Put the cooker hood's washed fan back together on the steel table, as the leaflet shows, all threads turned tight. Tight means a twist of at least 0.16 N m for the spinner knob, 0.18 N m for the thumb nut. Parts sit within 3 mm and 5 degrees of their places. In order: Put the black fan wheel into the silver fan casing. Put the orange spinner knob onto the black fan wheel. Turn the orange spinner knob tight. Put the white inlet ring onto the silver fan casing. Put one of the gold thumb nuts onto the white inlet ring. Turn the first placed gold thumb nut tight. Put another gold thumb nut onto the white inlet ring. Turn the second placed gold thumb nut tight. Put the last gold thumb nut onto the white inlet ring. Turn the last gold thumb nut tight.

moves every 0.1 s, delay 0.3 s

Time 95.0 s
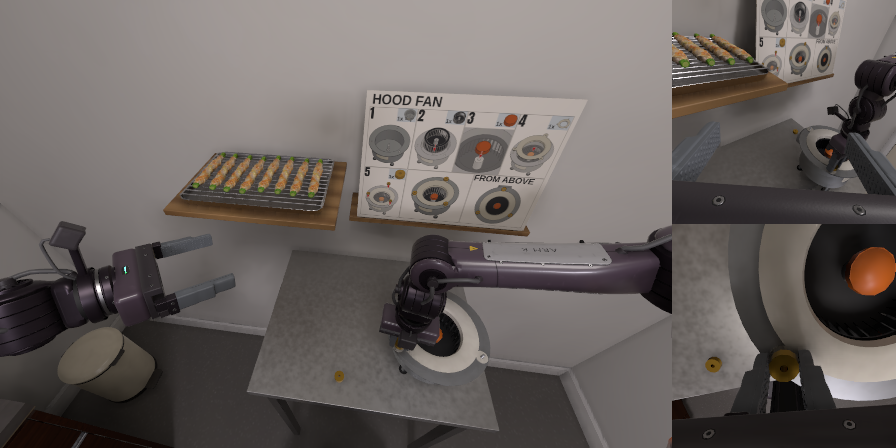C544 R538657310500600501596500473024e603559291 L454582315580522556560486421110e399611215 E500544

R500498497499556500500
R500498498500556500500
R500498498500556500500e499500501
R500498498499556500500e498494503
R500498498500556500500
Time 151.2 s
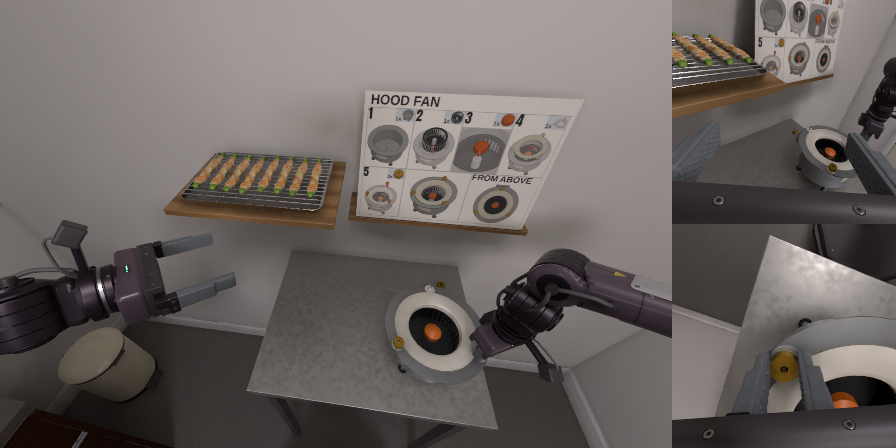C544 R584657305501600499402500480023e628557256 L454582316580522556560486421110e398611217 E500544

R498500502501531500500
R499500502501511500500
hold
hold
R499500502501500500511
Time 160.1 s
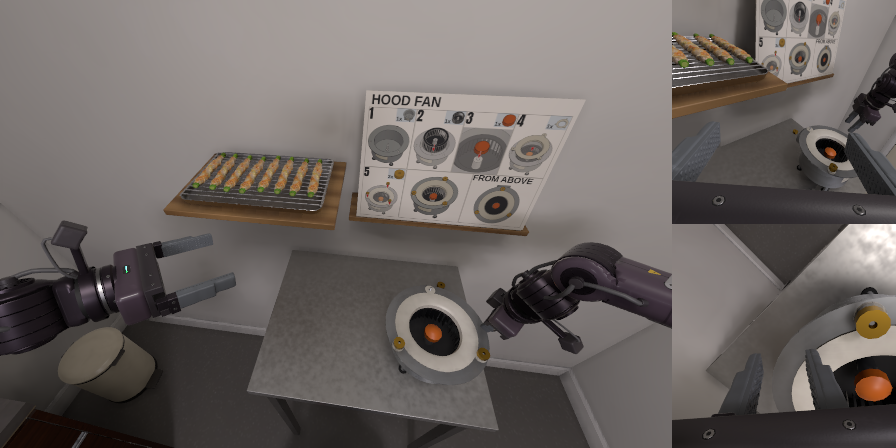C544 R594651324507596527432524431037e630555250 L454582315580522556560486421110e399611216 E500544

R507511524506454484500
R505514524505454485500
R501518523505455486500e497502515
R498521522506455487500e495502519
R497521522507455489500e493503523
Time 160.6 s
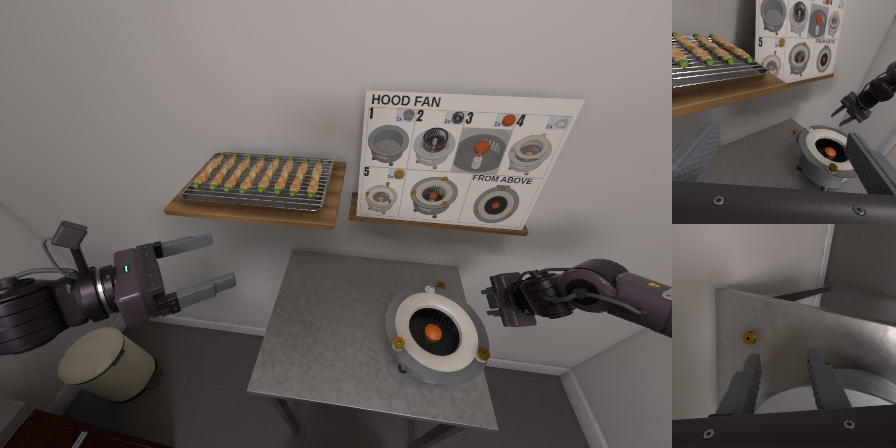C544 R599656338503590544517543411040e630557249 L454582315580522556560486421110e399611217 E500544

R495523521507455490503e491506525
R493523521508455491500
R492523521509455492500
R490520523511456493500e481518533
R489518524512457492503e477520533
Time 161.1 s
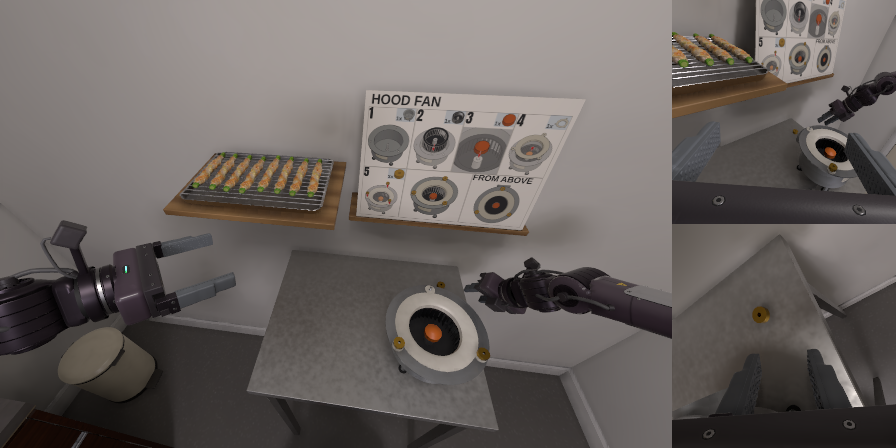C544 R599668351482585549585539463040e627558260 L454582315580522556560486421110e399611217 E500544

R488514525514458489500e474520533
R488509526515460487500e472518530
R490507520514466486500e476514524
R492506513512473486500e482510517
R496503506507485491500
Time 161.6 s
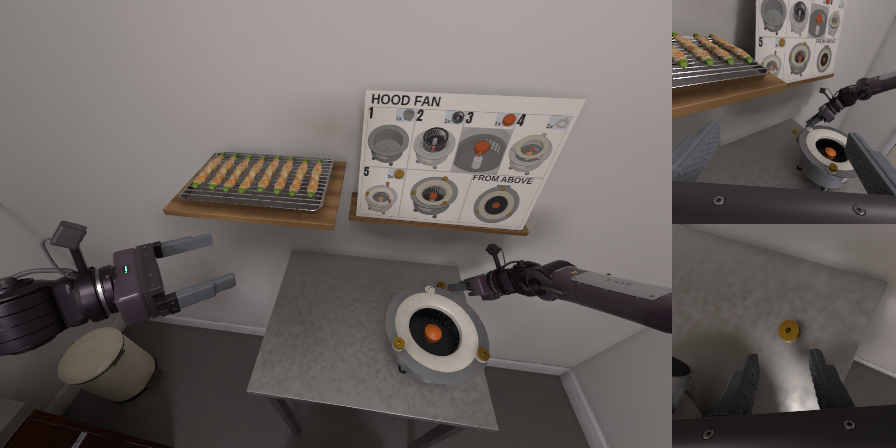C544 R593678365458581542586521546043e615568277 L454582315579522556560486421110e399611216 E500544

hold
hold
hold
hold
hold
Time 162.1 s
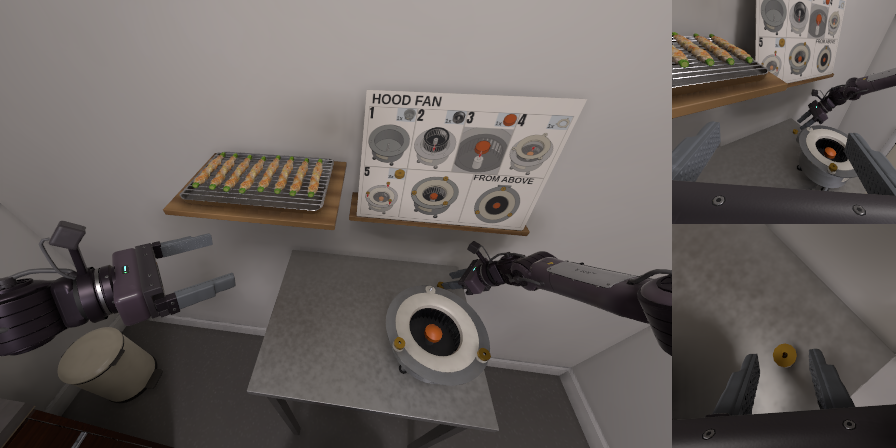C544 R591681370458582539568500573043e608572284 L454582315580522556560486421110e399611216 E500544

R495510502500499500500
R492521505500497500500
R492523506
R493518505
R496510501
R499502499
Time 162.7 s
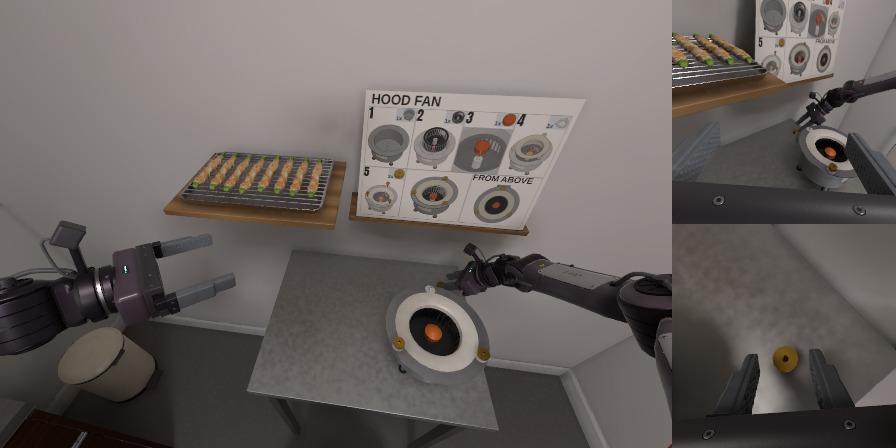C544 R589685371457582538566500575043e604577287 L454582315580522556560486421110e399611216 E500544

hold
R500498499501500500460
R500499499501500500460
R500499499500500500460
hold
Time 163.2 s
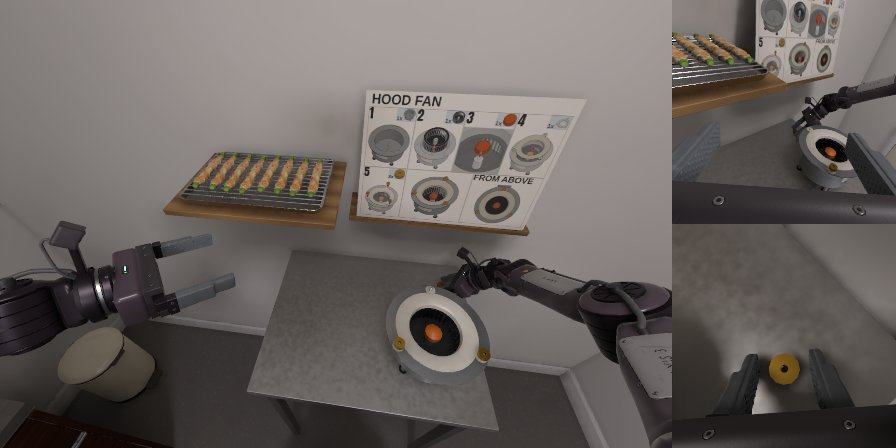C544 R587691373457582538566500575043e598583288 L454582315580522556560486421110e399611216 E500544

R499499498500500500466
hold
R500499498
hold
hold
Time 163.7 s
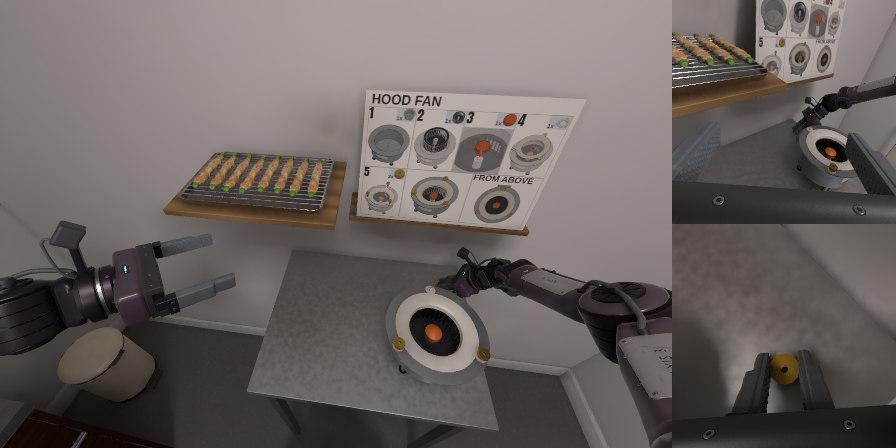C544 R588691373457582538566500575023e598583288 L454582315580522556560486421110e399611216 E500544

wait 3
R501486497501500501500
R503473494503499501500
R509464483505497502500
R512460472506496503500
R505456469503495502500e535468468
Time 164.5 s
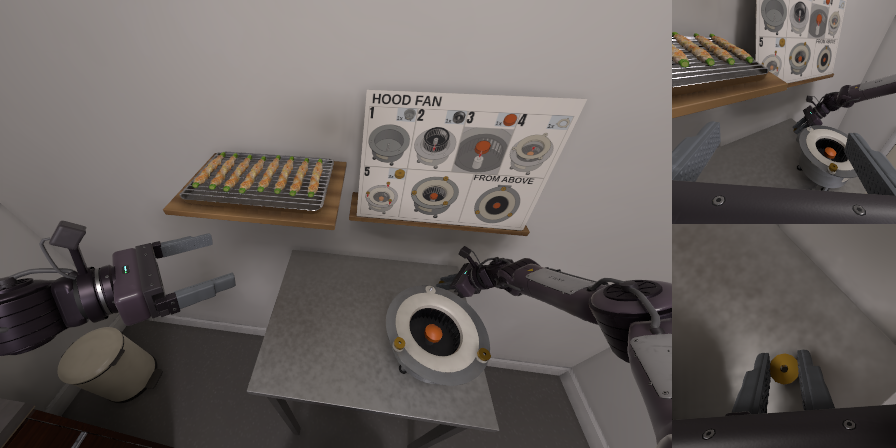C544 R588687372456581539566499575023e601581287 L454582315580522556560486421110e399611216 E500544

R492453471499493500500e527471469
R480453475497491498500
R472455478496491498500
R465464476496491498500
R464475473496492498500
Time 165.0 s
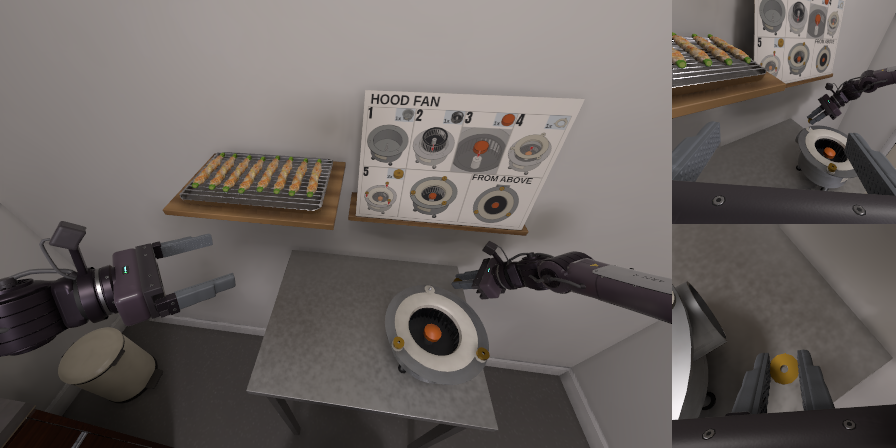C544 R588664359452578539559497581023e619562273 L454582315580522556560486421110e398611217 E500544

R471489477498493499500
R480498484499495500500
R490501491499497500500
R497500497
hold
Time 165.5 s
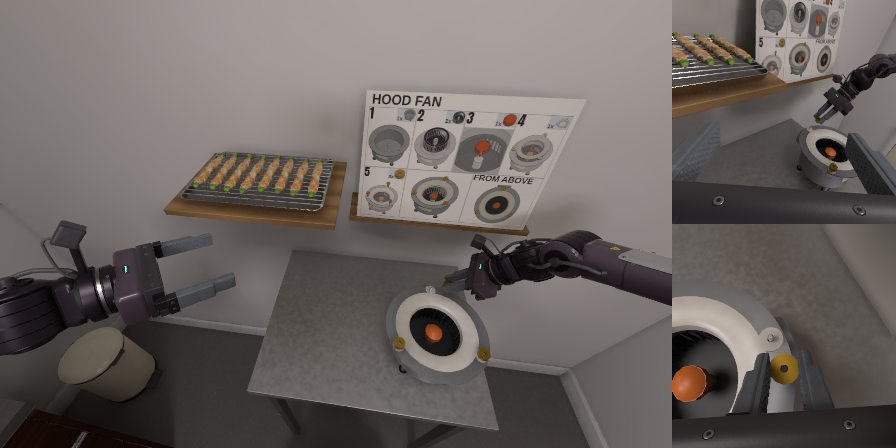C544 R574651348450582528548499588023e625554265 L454582315580522556560486421110e399611216 E500544

hold
R493500502
R486500505
R484500506
R487500506
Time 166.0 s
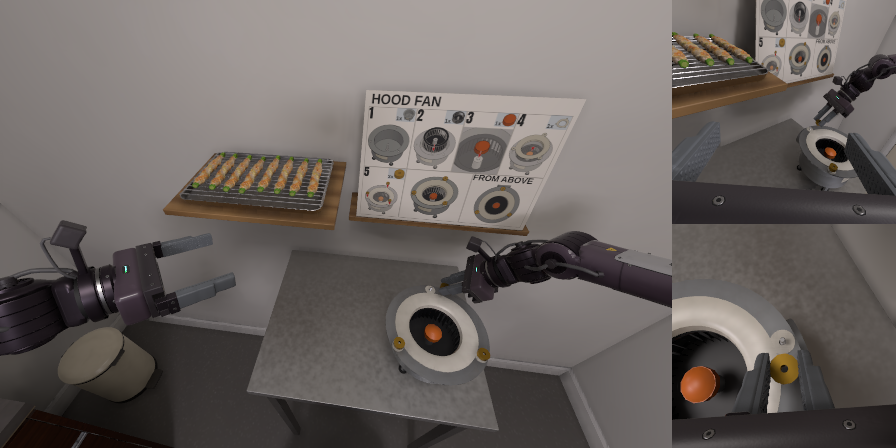C544 R571652346449582526546500589023e624554265 L454582315580522556560486421110e399611216 E500544

R492499503
R496499501
R498502499
R499505499
R500507499
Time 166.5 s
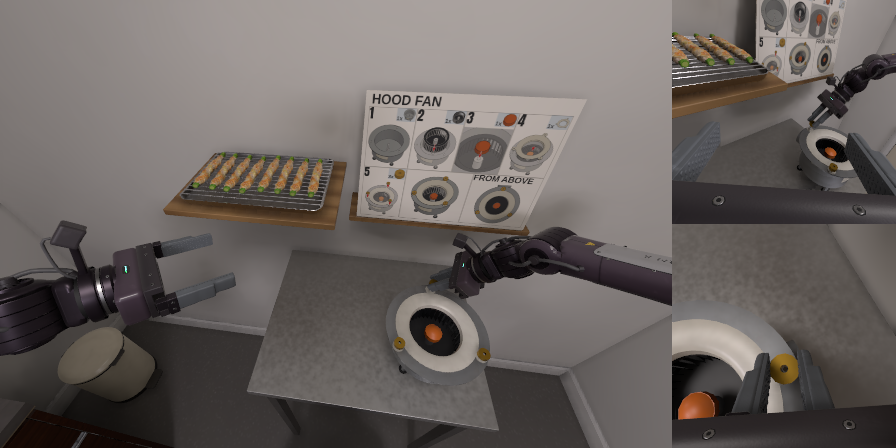C544 R564652349449582526545500589023e622554269 L454582315580522556560486421110e399611216 E500544

R500507499
R500504499
hold
hold
R500499500500513500500
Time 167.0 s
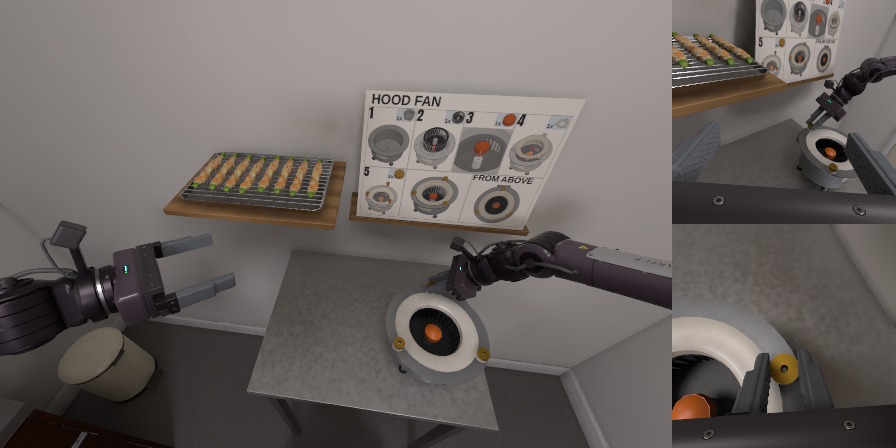C544 R564655349449582526546500589023e621555271 L454582315580522556560486421110e399611216 E500544

R500499500500526500500
R501499500500530500500
R501499500500529500500
R501499500500529500500e501501498
R501499500500530500500
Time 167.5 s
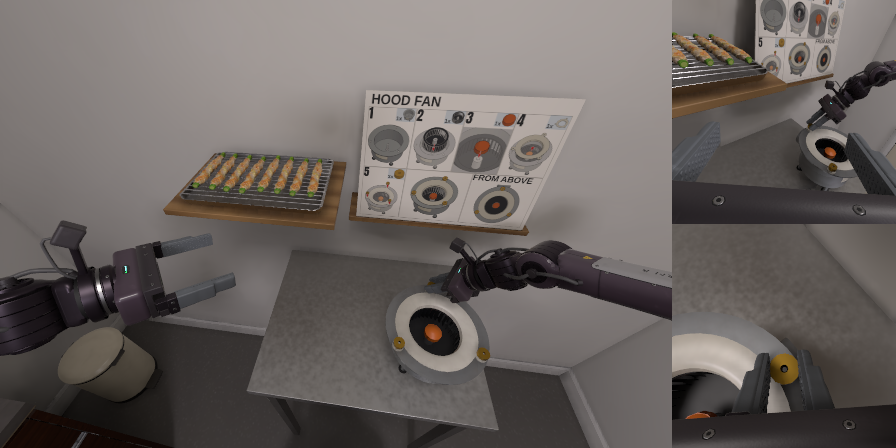C544 R564655350455582535562500578023e623557268 L454582315580522556560486421110e399611216 E500544

R501499500500530500500
R501500499500529500500
R501500499500529500500
R501500499500530500500
R501500499500530500500
